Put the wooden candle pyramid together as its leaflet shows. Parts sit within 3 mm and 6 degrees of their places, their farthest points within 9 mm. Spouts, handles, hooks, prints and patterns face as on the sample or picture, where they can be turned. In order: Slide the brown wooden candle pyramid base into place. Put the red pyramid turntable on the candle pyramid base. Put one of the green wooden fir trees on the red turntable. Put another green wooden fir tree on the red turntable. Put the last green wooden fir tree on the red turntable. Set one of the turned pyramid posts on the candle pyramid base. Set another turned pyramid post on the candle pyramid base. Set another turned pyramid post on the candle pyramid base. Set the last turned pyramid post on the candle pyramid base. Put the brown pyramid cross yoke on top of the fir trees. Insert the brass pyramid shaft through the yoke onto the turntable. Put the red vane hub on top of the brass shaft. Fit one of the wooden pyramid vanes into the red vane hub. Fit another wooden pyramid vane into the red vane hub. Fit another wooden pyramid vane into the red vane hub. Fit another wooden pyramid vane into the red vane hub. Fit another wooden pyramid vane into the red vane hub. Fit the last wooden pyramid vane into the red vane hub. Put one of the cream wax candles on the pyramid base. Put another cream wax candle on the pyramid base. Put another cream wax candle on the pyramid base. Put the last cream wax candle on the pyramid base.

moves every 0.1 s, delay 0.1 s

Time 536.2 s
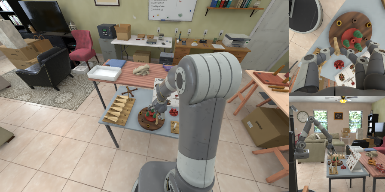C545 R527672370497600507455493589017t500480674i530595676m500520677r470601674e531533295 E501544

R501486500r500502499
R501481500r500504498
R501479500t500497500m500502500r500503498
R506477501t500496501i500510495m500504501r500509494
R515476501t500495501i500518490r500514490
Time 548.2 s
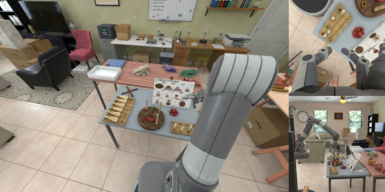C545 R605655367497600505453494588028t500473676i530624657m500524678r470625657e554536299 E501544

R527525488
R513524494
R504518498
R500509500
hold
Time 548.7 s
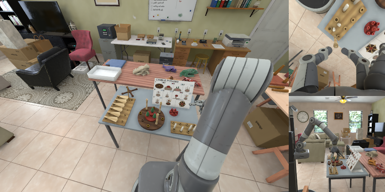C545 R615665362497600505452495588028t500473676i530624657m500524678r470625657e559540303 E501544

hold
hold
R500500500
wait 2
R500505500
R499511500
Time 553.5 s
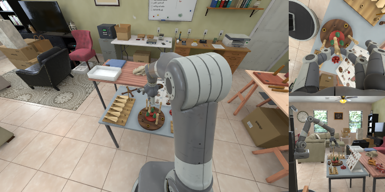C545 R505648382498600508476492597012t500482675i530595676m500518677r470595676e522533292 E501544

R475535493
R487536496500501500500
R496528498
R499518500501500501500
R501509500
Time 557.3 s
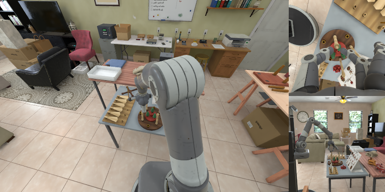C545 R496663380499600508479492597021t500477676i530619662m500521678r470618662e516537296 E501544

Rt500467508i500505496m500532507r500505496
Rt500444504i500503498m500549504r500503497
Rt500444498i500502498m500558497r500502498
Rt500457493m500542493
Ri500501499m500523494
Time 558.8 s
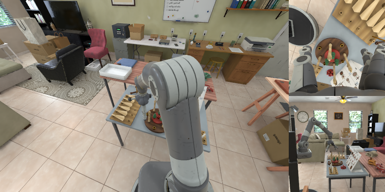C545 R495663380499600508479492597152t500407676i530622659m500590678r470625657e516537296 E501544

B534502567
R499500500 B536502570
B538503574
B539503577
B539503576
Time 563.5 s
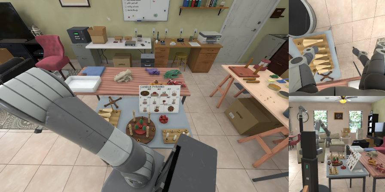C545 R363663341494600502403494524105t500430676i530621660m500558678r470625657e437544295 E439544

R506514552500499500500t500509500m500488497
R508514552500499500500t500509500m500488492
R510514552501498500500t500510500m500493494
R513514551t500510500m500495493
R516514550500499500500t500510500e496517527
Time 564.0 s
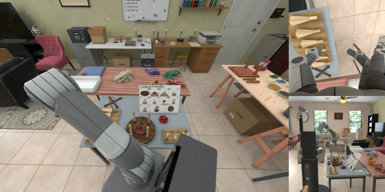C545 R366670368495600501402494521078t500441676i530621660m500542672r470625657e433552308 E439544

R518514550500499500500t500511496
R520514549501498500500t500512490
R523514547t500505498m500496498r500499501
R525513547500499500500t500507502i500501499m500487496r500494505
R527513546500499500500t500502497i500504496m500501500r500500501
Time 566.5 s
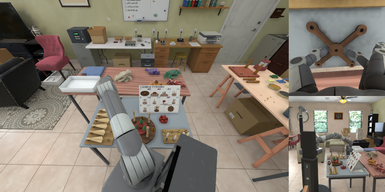C545 R412712443497600501401496513057t500459665i530619662m500539667r470625657e447600359 E439544

R500508500
hold
Rt500504495m500495493
Rt500504494
Rm500496494
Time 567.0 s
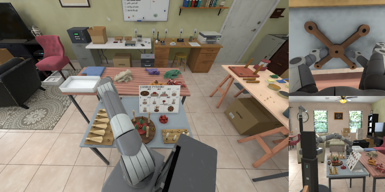C545 R412714444497600501401497513049t500462661i530619662m500535662r470625657e446603360 E439544

Rt500502497m500496498
Rm500495500
Rt500501500m500495500
Rt500501502m500500499
Ri500505496m500496498r500497502
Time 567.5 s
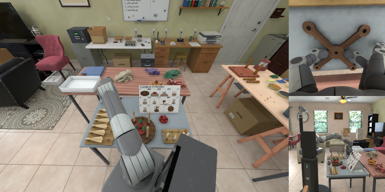C545 R412715444497600501401496513044t500464658i530619662m500531660r470625657e446603360 E439544

R500498500i500503497r500496503
R500496499t500502500i500502498m500495499r500495504
R500494499t500503499r500496504
R500493500t500503498i500502498r500496503
R500494500t500503498i500502498m500496499r500496503
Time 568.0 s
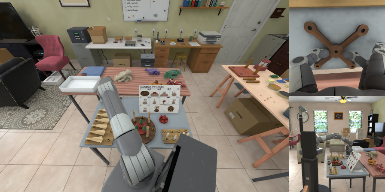C545 R412712443496600501401496513037t500466658i530617664m500526659r470619662e446601360 E439544

Rt500505498i500502498m500493498r500498502
Rt500506500i500509493m500497501r500508494
Rt500505501m500497502
Rt500504501m500498502
Rt500504501m500496501
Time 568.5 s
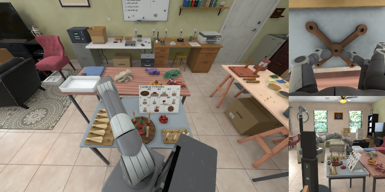C545 R412712443496600501401496513026t500472658i530622659m500521660r470622659e447600359 E439544

Rt500504500m500495500
Rt500505500m500495500
Rt500505500m500495500
Rt500504500m500495500
Rt500504499m500495500
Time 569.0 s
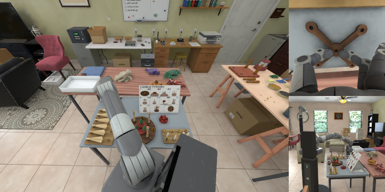C545 R412712443496600501401496513013t500478658i530623658m500514660r470623659e447600360 E439544

Rt500505499m500495500
Rm500495500
Rt500505500m500495500
Rt500505500
Rt500498500m500509500
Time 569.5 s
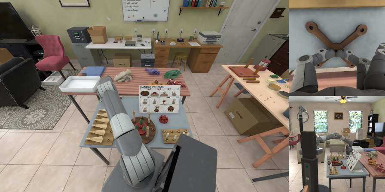C545 R412712443496600501401496513000t500484658i530623658m500507660r470623659e447600360 E439544

Rt500488500m500519500
Rt500479500m500526500
Rt500478506m500523506
Rm500515506
hold
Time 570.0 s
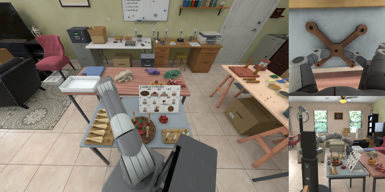C545 R412712443496600501401496513050t500463662i530623658m500536665r470623659e447600360 E439544

hold
hold
R500503500t500502497m500499497
R500507500
R501509500
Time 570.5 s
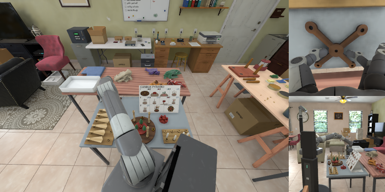C545 R412713443497600501401496513053t500461662i530623658m500537664r470623659e446601360 E439544

R501508500t500500499
hold
hold
R499503500t500502499m500496497
Rt500504498m500495497
hold
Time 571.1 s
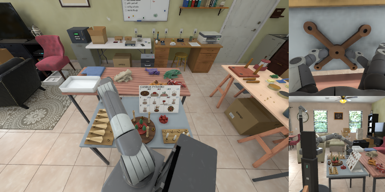C545 R412715443497600501401497513049t500462659i530623658m500535662r470623659e446603360 E439544

Rt500503499m500496499
Ri500501499m500495498
Rt500508498i500498502m500486494r500498501
Rt500514495i500494505m500477489r500495504
Rt500516494i500491507m500476488r500492507
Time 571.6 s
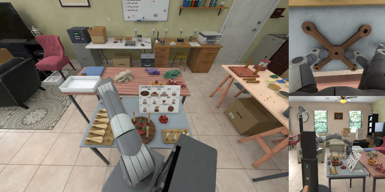C545 R412715443497600501401497513042t500465658i530621660m500531659r470618663e447603360 E439544

Rt500518493i500490507m500474488r500493505
Ri500493505r500495504
Ri500496503r500495503
R501501500r500493504
hold
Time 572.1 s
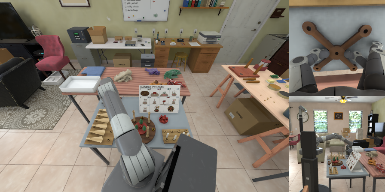C545 R412715444496600501401496513041t500466658i530611668m500531659r470610668e447602360 E439544

Ri500497502r500492505
R501498500
R501494500r500492505
R501492499
R500492499
Rm500474489r500497501
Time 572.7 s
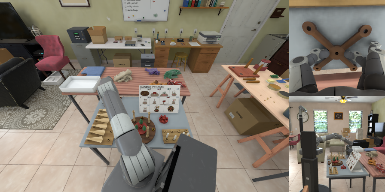C545 R412713443496600501401496513041t500466658i530606672m500531659r470602673e447600360 E439544

hold
Rr500497501
R500499500r500496502
hold
Rr500496502
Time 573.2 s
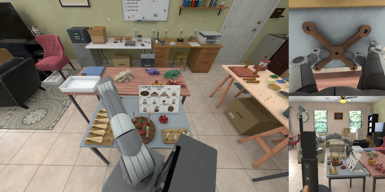C545 R412712443496600501401496513041t500467658i530606672m500531660r470598675e447600360 E439544

R500495500
R500486500
R503474498500504500500
R508462497500509500500
R516456494499513500500
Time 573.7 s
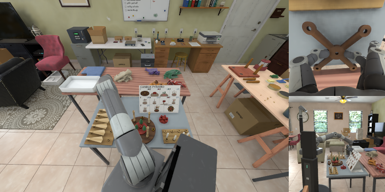C545 R413706443496600501401496515041t500467658i530606672m500531660r470595677e447596358 E439544

R524457491499515500500
R531462488500517500500
R537468486500517500500
R542474484499517500500
R545481483499517499500
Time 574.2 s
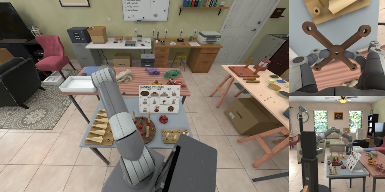C545 R429683437496600503411495546041t500467658i530606672m500531660r470595677e454568348 E439544

R545484481499517499500
R544485479499517500500
R543485476500517500500
R542486474500517499500e510475478
R539485471499517499500e509476476
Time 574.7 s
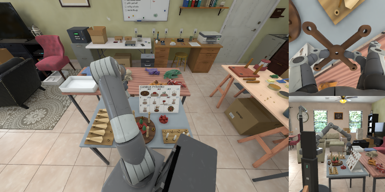C545 R454674425497600504431495572041t500467658i530606672m500531660r470595677e462552337 E439544

R537485467499517500500e511476474
R535485465499516500500
R532485462499516499500
R528485460499517499500
R525485458499517500500
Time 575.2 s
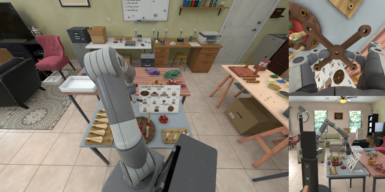C545 R472667408498600504455495589041t500467658i530606672m500531660r470595677e468541324 E439544

R522485456500517500500
R519486454499517499500
R517487453499517499500
R516489453499516499500
R516492454499516499500
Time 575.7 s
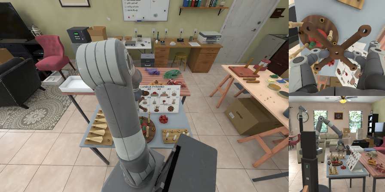C545 R484659383499600505487494599041t500467658i530606672m500531660r470595677e479529301 E439544

R514497456499515499500
R512505463499511499500
R509515474499507499500
R505520485499504499500
R501518494
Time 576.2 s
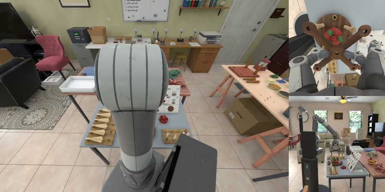C545 R490660361500600505511495599041t500467658i530606672m500531660r470595677e494526284 E439544

R500511499
R501505500
hold
hold
hold
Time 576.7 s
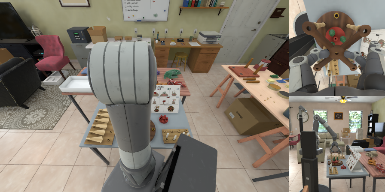C545 R491666359501600505512495599041t500467658i530606672m500531660r470595677e491526287 E439544

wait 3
R499503501
R499506501501500501500
R499508500
R500508500
R500508500
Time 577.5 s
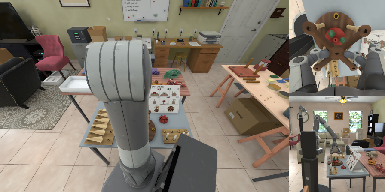C545 R491669360500600505512495599041t500467658i530606672m500531660r470595677e489526289 E439544

R500508500
hold
R501502499
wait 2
R500501499t500513495m500479492
R500500499t500504498i500501500m500492498
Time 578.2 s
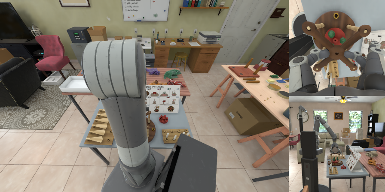C545 R491671360500600506512494599041t500467657i530606672m500531660r470595677e487527292 E439544

Rt500499500m500500501
Rt500498500m500501500
Rt500497500i500500501m500502499
Rt500496502i500500501m500503502
Rt500496503i500508494m500504504r500515492
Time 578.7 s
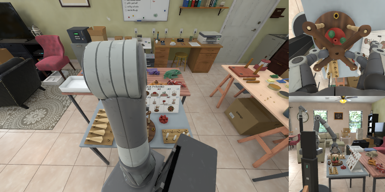C545 R491671360500600506512494599048t500464658i530605672m500534660r470595677e487527291 E439544

Ri500508495m500504505r500522487
Rt500499502i500515489m500502502r500522486
R500499500i500512491r500515489
R500494500i500509492m500499499r500510492
R500488500i500506495
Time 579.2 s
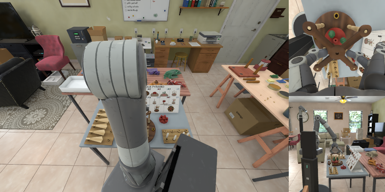C545 R491670359500600505512495599054t500461661i530620661m500538664r470619662e487527291 E439544

R500482500t500499500i500505496r500504496
R500479501
R500482501i500503497
R500488500
hold
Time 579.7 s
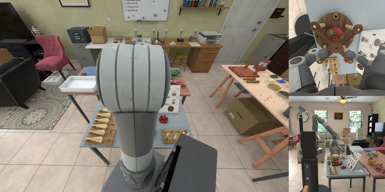C545 R491660360500600506512494599053t500460661i530625657m500537664r470624657e496525282 E439544

R500499500
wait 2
Rt500498503m500502502
Rt500487511m500514510
Rt500468516m500533515
Rt500456513m500545512
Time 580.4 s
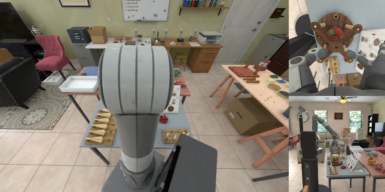C545 R491660360500600506512494599069t500453668i530625657m500546670r470624657e496526282 E439544

Rt500463505m500538504
Rt500478500
Rt500490498m500508499
Rt500494499
Rt500496499
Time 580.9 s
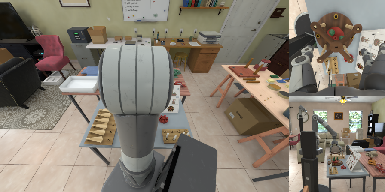C545 R491660360500600506512494599152t500411677i530625657m500590678r470624657e496526282 E439544

R498495501t500506499m500491500
R495487503t500512500m500488500
R490482506t500510499m500489499
R482481511t500509499m500490499
R476483515t500507499m500489500
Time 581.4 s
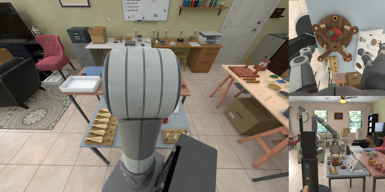C545 R488654362500600506513494599136t500419677i530625657m500578678r470624657e497525280 E439544

R473487517500499500500t500507499m500488500
R473490517t500507500m500488500
R472492518t500507500m500488500
R472493518t500507500m500488500
R471494518t500508500m500488500
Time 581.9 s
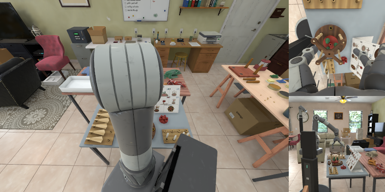C545 R473648371501600506512494599108t500429676i530625657m500560678r470624657e489526287 E439544

R471495518501500500500t500509500m500488500
R472496519t500509500m500488500
R471497518t500510500m500488500
R471497518501499501500t500510500m500488500
R471497518t500510500m500488500
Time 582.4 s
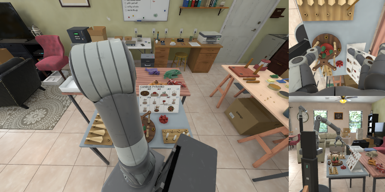C545 R457645382501600506511494599079t500440676i530625657m500543678r470624657e477528295 E439544

R471497518t500509500m500488500
R472498519t500511500m500488500
R472499519t500511500m500488500
R471500518t500512500m500489500
R471502518501499500500t500512500m500495500
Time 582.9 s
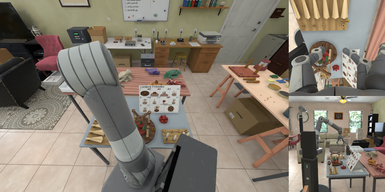C545 R442644391501600507511493599050t500453676i530625657m500527678r470624657e468532302 E439544

R472504518t500512500m500496500
R472506518t500513500e477513514
R475511516t500513500e477514514
R478519514t500506500m500498500
R486521509t500506498i500497502m500490497r500499502
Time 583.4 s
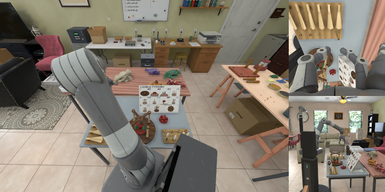C545 R425649402501600507510493599025t500472676i530625657m500520678r470624657e453541312 E439544

R494519504t500504500i500500501m500501500r500501500
R500512500t500506498i500499501m500495498r500499501
R501505499t500510497i500496504m500490496r500494505
R501501500t500501500i500501499m500501500r500499500
Rt500500501m500507502r500502498
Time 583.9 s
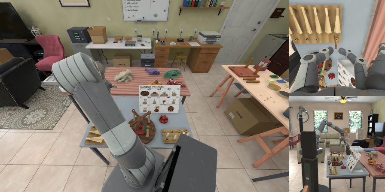C545 R423656403501600507510493599007t500480674i530622659m500510675r470621660e451543314 E439544

hold
Rm500505502
hold
hold
R500505500
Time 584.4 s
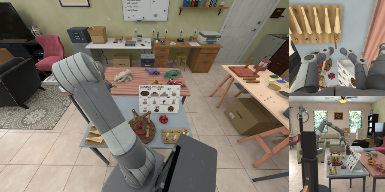C545 R423656403501600507510493599018t500478676i530624657m500520678r470624657e451543314 E439544

R500510500
R500514500500499500500
R500514500t500503501m500495500
R501512500t500504501
R500510500t500505500m500494500
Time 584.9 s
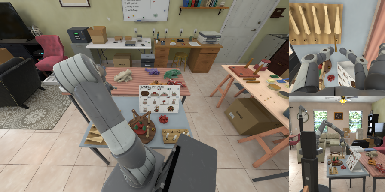C545 R423662404501600507509493599015t500479676i530624657m500518678r470624657e450544316 E439544

Rt500506500m500494500
R500501499t500506500m500494500
Rt500506500m500494500
R500499500t500505498i500499501m500491496r500499501
R499495500t500514493i500496504m500477488r500495505
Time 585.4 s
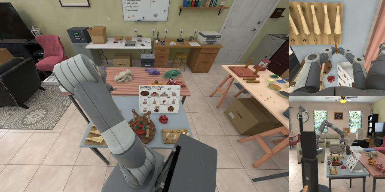C545 R423664403501600508509492599004t500485677i530624657m500513680r470624657e449545317 E439544

R500490500t500522487i500493506m500465478r500493506
R500485500t500524486i500492506m500463477r500493506
R500484500t500525487i500492506m500462477r500492506
R500486500t500524488i500492506r500492506
R500488500i500492505r500492506
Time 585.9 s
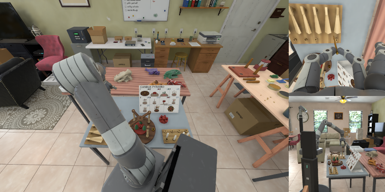C545 R423657403500600508509492599001t500487675i530614665m500511678r470614666e451543315 E439544

Ri500492505r500492505
R501498501i500492505r500492505
Ri500492505r500493504
Ri500492505r500493504
Ri500491504
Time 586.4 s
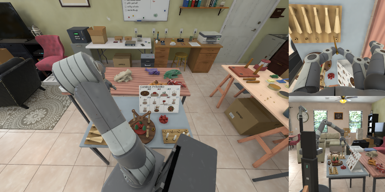C545 R423655404501600508509492599001t500486675i530602673m500511678r470603673e451543314 E439544

Re493502496
Ri500495502r500497501e486504492
Re484505491
Rr500497501e483506492
Rr500496501e483507492
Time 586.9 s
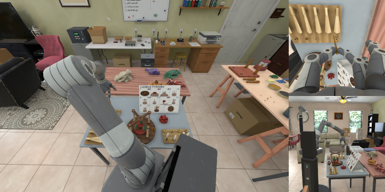C545 R423655404500600508509492599001t500486675i530595676m500511678r470598675e447544312 E439544

Re483507492
Re482509492
Re481510491
Re481511492
Re481512492
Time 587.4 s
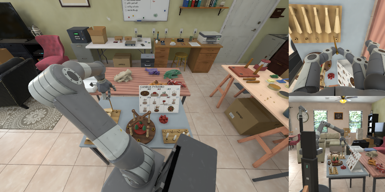C545 R423655404501600508509492599001t500486675i530594676m500511678r470594676e435550307 E439544

Re481513492
Re481514492
Re480516493
Re480517493
Re481518494
